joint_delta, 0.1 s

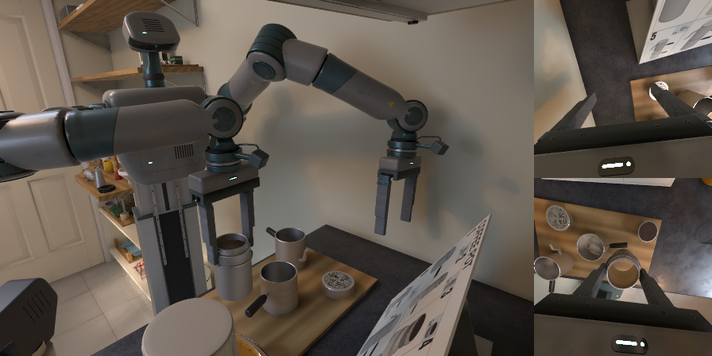R joints 94 17 -88 93 -87 94 -116, 606 -20 192, 0 -1 -100, 21 -98 1, 76. L joints 115 -11 132 84 64 64 133, 682 384 156, 5 -12 -99, 19 -97 12, 128. Torso joints 791. Camera 1102 -225 509, -82 49 -31, 52 85 -5

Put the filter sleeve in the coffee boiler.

R521415504428518505489490
